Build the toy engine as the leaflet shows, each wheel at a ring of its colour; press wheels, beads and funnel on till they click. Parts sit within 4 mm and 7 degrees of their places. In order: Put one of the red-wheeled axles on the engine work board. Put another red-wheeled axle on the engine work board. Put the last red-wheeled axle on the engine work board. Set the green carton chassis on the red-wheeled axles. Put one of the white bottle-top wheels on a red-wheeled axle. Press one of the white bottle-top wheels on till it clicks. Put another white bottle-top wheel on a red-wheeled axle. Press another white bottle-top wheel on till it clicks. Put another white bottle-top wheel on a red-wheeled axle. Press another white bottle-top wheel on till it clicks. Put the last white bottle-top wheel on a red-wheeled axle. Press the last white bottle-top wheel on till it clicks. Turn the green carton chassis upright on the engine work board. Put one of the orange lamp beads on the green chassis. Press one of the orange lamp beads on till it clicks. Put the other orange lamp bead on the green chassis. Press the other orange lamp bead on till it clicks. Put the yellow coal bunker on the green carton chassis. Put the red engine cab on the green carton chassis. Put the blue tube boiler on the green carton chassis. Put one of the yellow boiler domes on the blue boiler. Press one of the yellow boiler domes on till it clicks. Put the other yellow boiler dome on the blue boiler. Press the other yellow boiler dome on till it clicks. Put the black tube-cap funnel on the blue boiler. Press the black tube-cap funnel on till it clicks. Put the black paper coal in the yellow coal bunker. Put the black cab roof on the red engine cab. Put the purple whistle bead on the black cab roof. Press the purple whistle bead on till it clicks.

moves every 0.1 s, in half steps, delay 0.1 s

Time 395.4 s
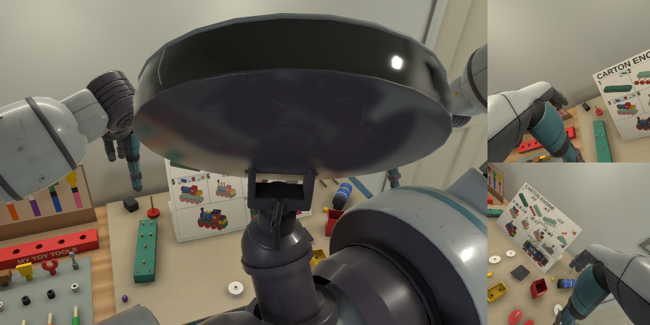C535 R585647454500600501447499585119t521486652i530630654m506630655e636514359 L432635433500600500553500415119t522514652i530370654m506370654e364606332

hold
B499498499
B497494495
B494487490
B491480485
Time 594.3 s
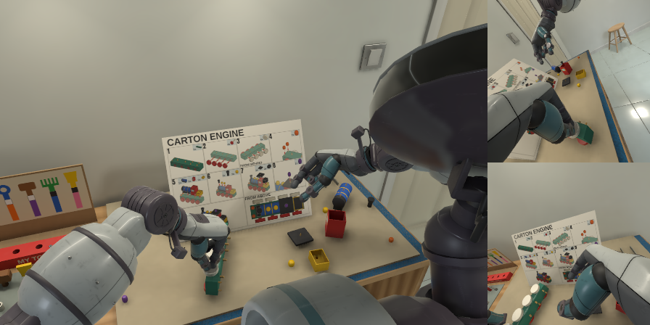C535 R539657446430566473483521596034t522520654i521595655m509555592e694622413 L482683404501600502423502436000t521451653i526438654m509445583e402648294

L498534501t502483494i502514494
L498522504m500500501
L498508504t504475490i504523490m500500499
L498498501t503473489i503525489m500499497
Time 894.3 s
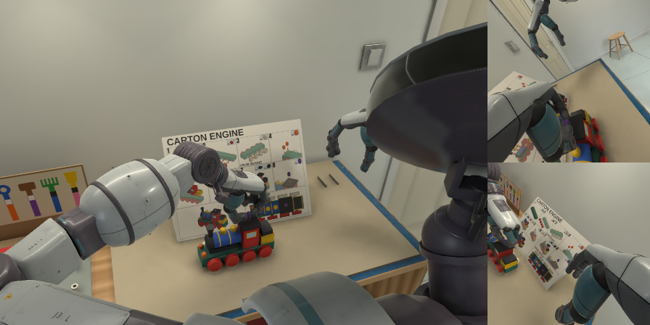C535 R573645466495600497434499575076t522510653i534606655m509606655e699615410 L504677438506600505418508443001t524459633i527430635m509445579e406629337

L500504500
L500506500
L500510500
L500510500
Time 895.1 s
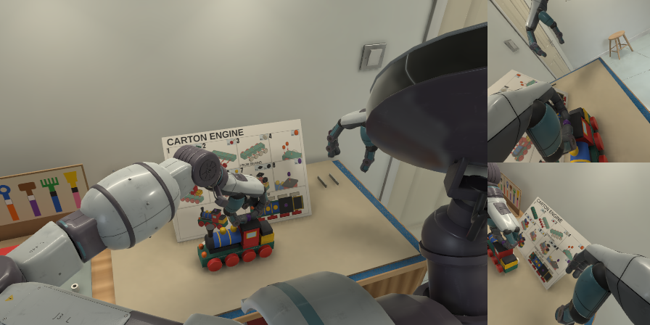C535 R573645466495600497434499575076t522510653i534606655m509606655e699615410 L504679438506600505418508443001t524459633i527430635m509445579e406630336

Lt500497499i500503499
Lt500499500i500501500
Lt500501500i500499500
hold
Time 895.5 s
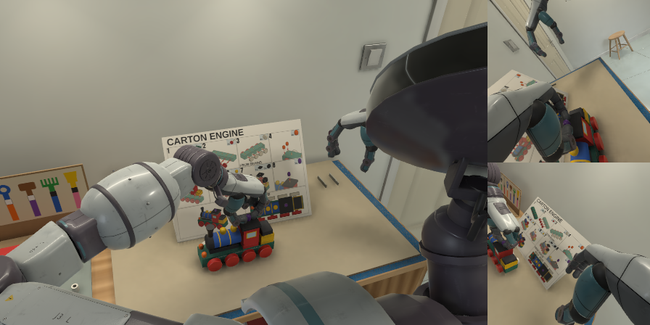C535 R573645466495600497434499575076t522510653i534606655m509606655e699615410 L504679438506600505418508443002t524459633i527429636m509445579e406630336

L500500500t500501500i500499500
Lt500502500i500499500
Lt500505500i499495499m500500501
Lt501505500i499492499m500501506
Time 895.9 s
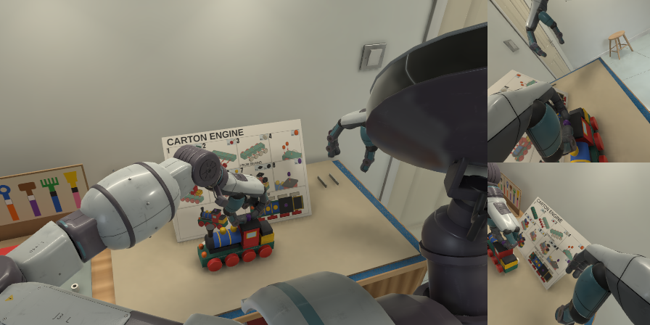C535 R573645466495600497434499575076t522510653i534606655m509606655e699615410 L504679438506600505418508443004t524461633i527428636m509445579e406630336

Lt500503500i499494500m500500507
Lt501499500m500500507
L500498500t500497500m500500507
L500494500m500500506
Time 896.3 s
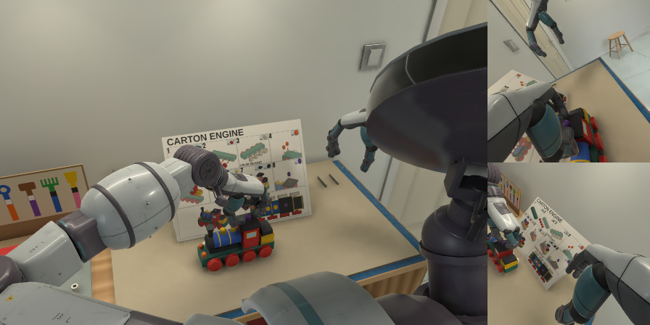C535 R573645466495600497434499575076t522510653i534606655m509606655e699615410 L504679438506600505418508443010t524464633i526421635m509445587e406630336

L500482500m500500505
L499468498
L498468497
L499482498
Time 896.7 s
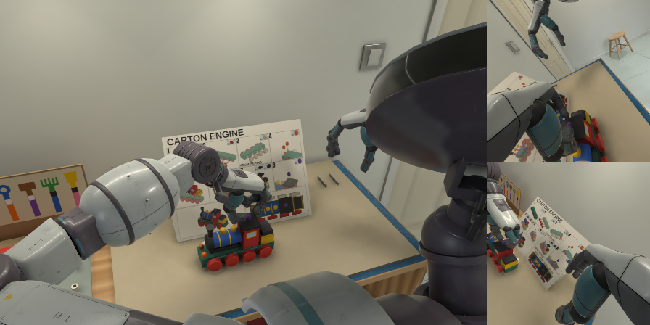C535 R573645466495600497434499575076t522510653i534606655m509606655e699615410 L504674438506600505418508443008t524462633i526421635m509445592e406628336

hold
hold
L498500501
hold
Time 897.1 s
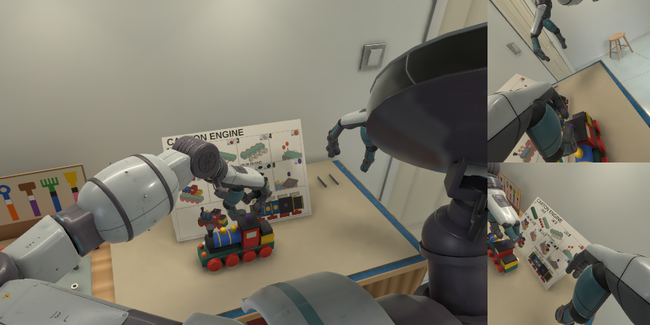C535 R573645466495600497434499575076t522510653i534606655m509606655e699615410 L504673438506600505418508443008t524462633i526421635m509445592e406628337

hold
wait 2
Lt500498500i500504500
Lt500496500i501505500
Li501505500
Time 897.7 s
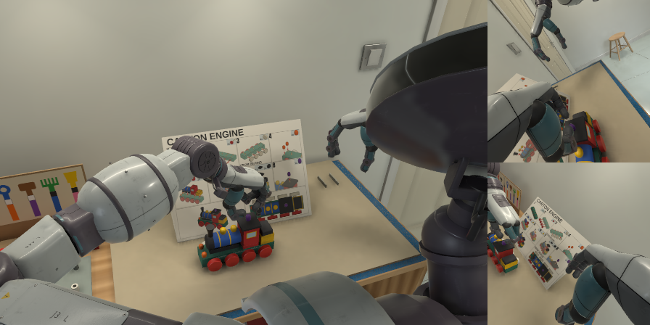C535 R573645466495600497434499575076t522510653i534606655m509606655e699615410 L504673438506600505418508443005t524461633i526424636m509445592e405628336

Lt500497500i501505500
Lt500497500i500505500
Li500505500
Lt500497500i500505500
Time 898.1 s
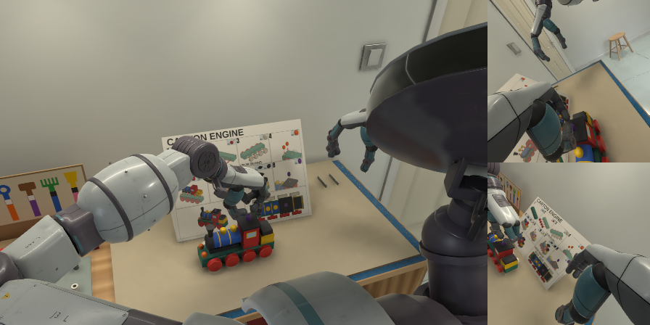C535 R573645466495600497434499575076t522510653i534606655m509606655e699615410 L504673438506600505418508443000t524457633i527429636m509445593e405628336

Lt500496500i501505500
Lt500496500
Lt500496500
L500504500t500496500
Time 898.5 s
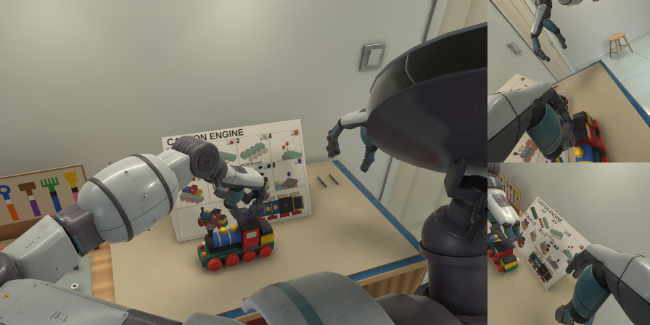C535 R573645466495600497434499575076t522510653i534606655m509606655e699615410 L504673438506600505418508443000t524453633i528434636m509445593e405628336

L500512500t500496500
L500516500t500497498i500504498e500498500
L500516500t500499498i500503498m500500496
L498516501t501497498i501505498
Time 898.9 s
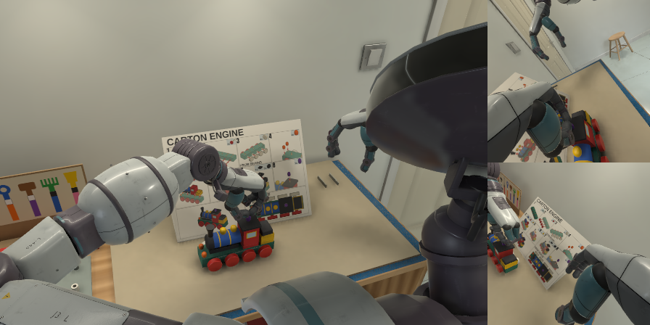C535 R573645466494600497434499575076t522510653i534606655m509606655e699615410 L504675438506600505418508443000t524451633i528435635m509445592e405628336

L498522501t502491496i502509495m500500496
L498524501t503486493i503514492m500500496
L497526499498500501500t502486493m500500496
L497526499m500500496
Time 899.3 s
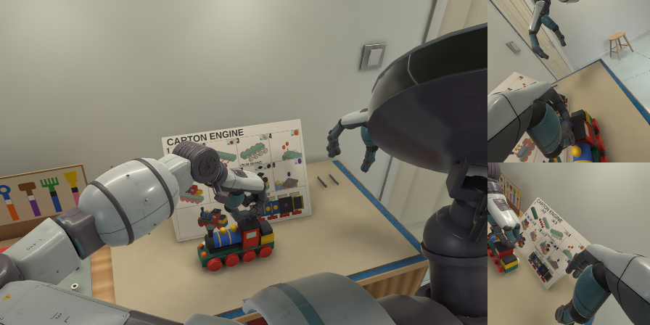C535 R573645465494600497434499575076t522510653i534606655m509606655e699615410 L504676438506600505418508443000t524450631i528436633m509445587e406629336

Li502513494m500500496
L498520501m500500496
L497508499i502513494m500500496
L497498499m500500497
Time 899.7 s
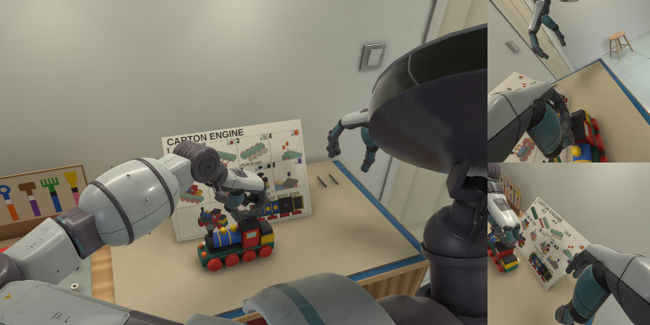C535 R573645465494600497434499575076t522510653i534606655m509606655e699615410 L504676438506600505418508443000t524450631i530437633m509445582e406629336

L499488498m500499497
L500484500
L500488500t502491495i501508495m500499497
Lt501495497i500504498m500499497
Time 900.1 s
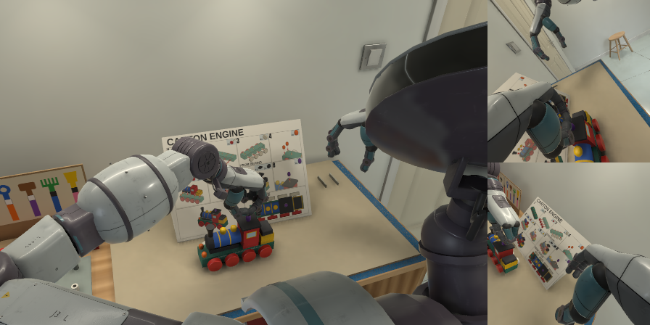C535 R573645466494600497434499575076t522510653i534606655m509606655e699615410 L504673438506600504418507443000t524450632i530437634m509444578e405628337

Lt500500499i499499500m500499497
Lt500501500i498497501m500500501
Lt500501500m500501505
Lm500502507
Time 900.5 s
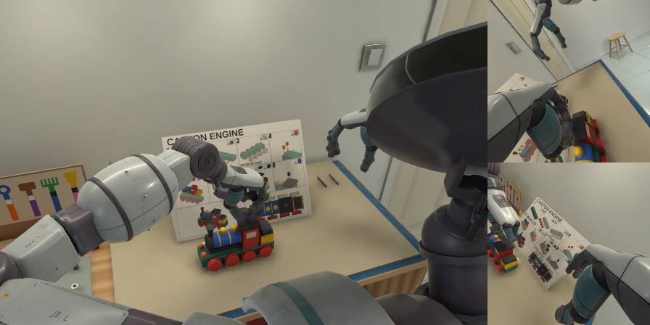C535 R573645466495600497434499575076t522510653i534606655m509606655e699615410 L504673438506600504418507443000t524452632i529435635m509444576e405628336

L502500499t501498499i501503499m500501506
Lt502492496i502508496m500501504
Lt502487493i502513492m500500501
Lt502491495i501508495m500500496
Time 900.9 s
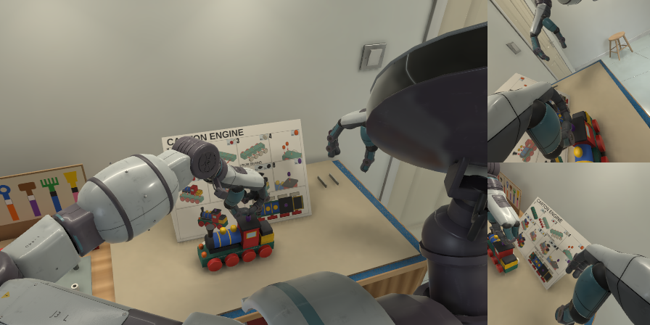C535 R573645466495600497434499575076t522510653i534606655m509606655e699615410 L504673438506600504418507443000t524450631i530437634m509445584e405628336

Lt501497498i500503498m500500496
Lt501500499i500500499
Lt500504500i498496500m500500502
Lt500510501i498488501m500500507
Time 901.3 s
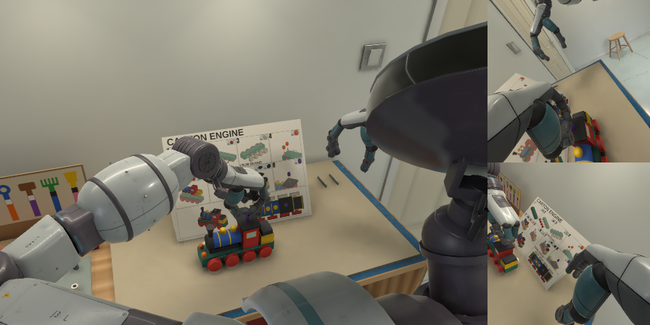C535 R573645466495600497434499575076t522510653i534606655m509606655e699615410 L504673438506600504418507443000t524451631i530436634m509445580e405628337

Lt500514502i498483502m500499510
Lt500511502i498486502m500500508
Li498493501m500500507
L500502500t500501500i499499500
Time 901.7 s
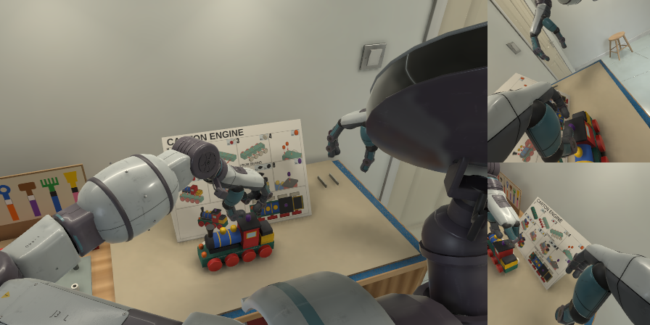C535 R573645466495600497434499575076t522510653i534606655m509606655e699615410 L504673438506600504418507443012t524465633i527419636m509445591e405628337

L501512502t500499500i499501500
L499522503
L498524501
L500520500i500501500
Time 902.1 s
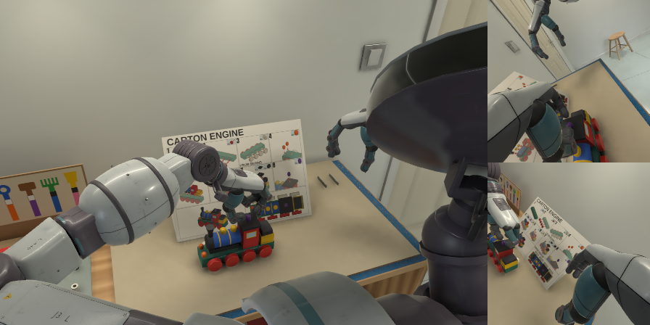C535 R573645466495600497434499575076t522510653i534606655m509606655e699615410 L504676438506600504418507443011t524464633i527420636m509445593e406629337

L502512499
Lt501499501i500501500
L500500500t501499500
hold
Li500502500
Lt500496500i500505500
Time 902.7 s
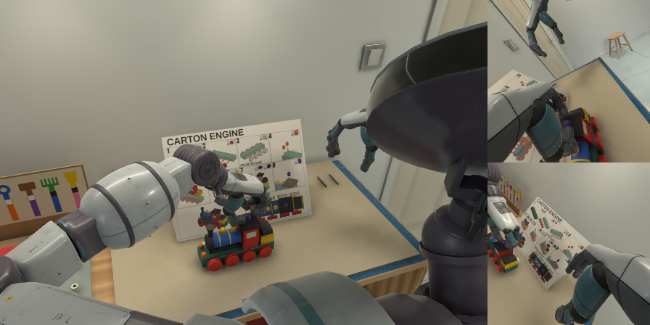C535 R573645466495600497434499575076t522510653i534606655m509606655e699615410 L504679438506600504418507443009t524463633i527421636m509445593e406630336

Li500505500
Li501505500
Lt500497500i501505500
Lt500497500i501505500
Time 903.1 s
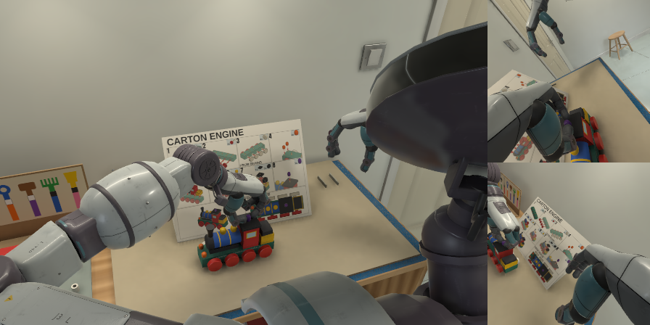C535 R573645466495600497434499575076t522510653i534606655m509606655e699615410 L504679438506600504418507443003t524459633i527427636m509445593e406630336

Lt500497500i500502500
Lt500500499i500502499m500500499
Lt500498498i500503497m500500497
Lt501496497i501505496m500501496
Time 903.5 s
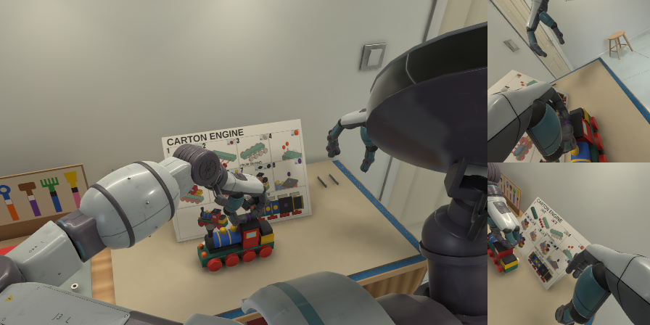C535 R573645466495600497434499575076t522510653i534606655m509606655e699615410 L504678438506600504418507443001t524459633i527429636m509445592e406630336

Lm500500496
Lt501495498i501505498m500500496
Lm500500496
Lm500500496
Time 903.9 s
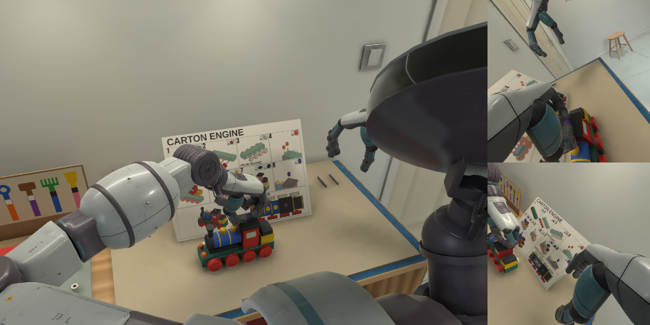C535 R573645466495600497434499575076t522510653i534606655m509606655e699615410 L504679438506600504418507443000t525458632i527430635m509445587e406630336

Lm500500496
L500496500
L500492500m500500496
hold
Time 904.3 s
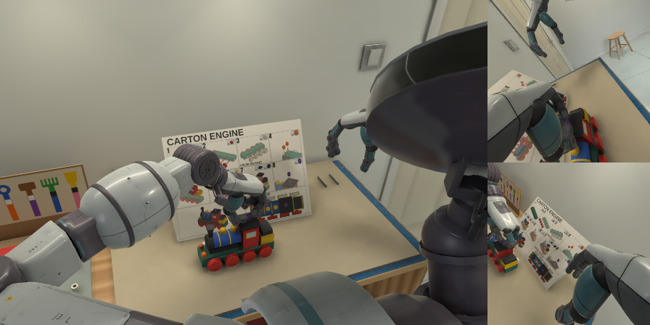C535 R573645466495600497434499575076t522510653i534606655m509606655e699615410 L504678438506600504418507443000t525458633i527430635m509445583e406630336

Lm500500497
Lm500499498
hold
hold
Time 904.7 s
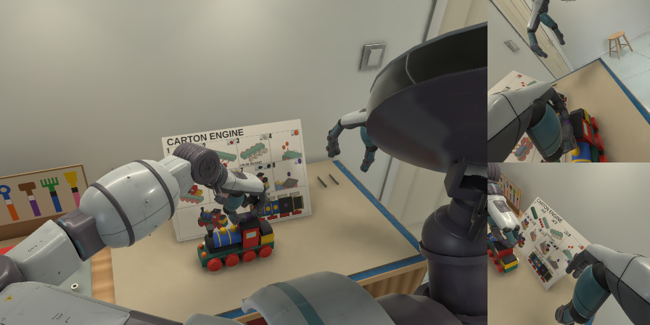C535 R573645466495600497434499575076t522510653i534606655m509606655e699615410 L504678438506600504418507443000t525458633i527430635m509445579e406630336

L500504500
L500508500
hold
hold
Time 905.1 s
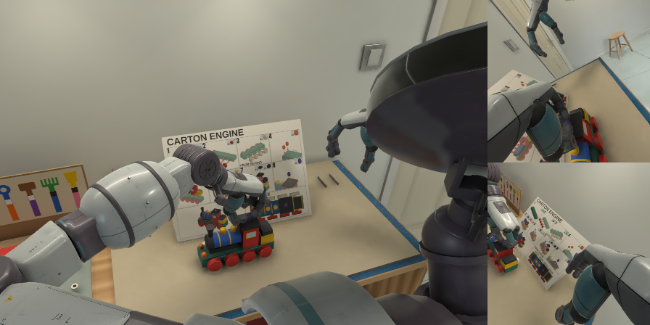C535 R573645466495600497434499575076t522510653i534606655m509606655e699615410 L504679438506600504418507443000t525458633i527430635m509444579e406630336

hold
Lt500497499i500502499
Lt500499500i500501500
Lt500501500i500499500
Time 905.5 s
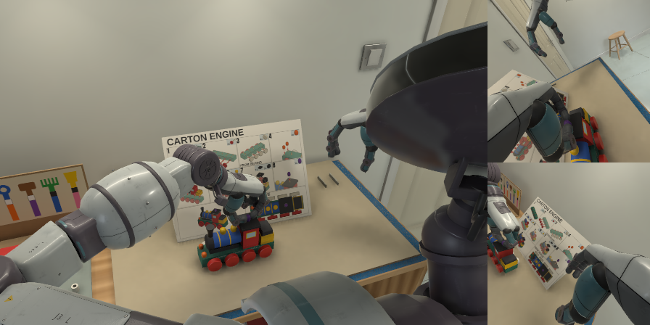C535 R573645466495600497434499575076t522510653i534606655m509606655e699615410 L504679438506600504418507443001t524458633i527429635m509444579e406630336

hold
Lt500501500i500499500
Lt500502500i500499500
Lt500506500i499494499m500500501
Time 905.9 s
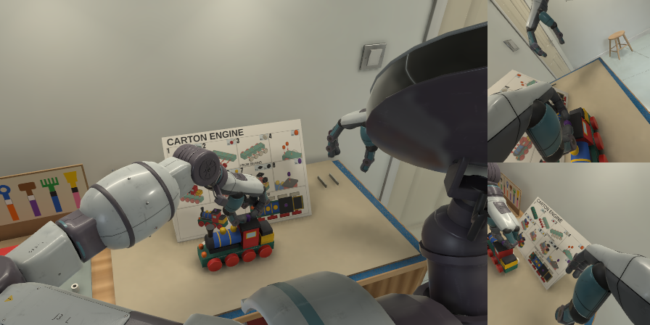C535 R573645466495600497434499575076t522510653i534606655m509606655e699615410 L504679438506600504418507443003t524459633i527428635m509444579e406630336

Lt500507500i499491499m500501506
Lt500505500i499492500m500500507
Lt500501501i499496501m500500507
L499494498m500500507
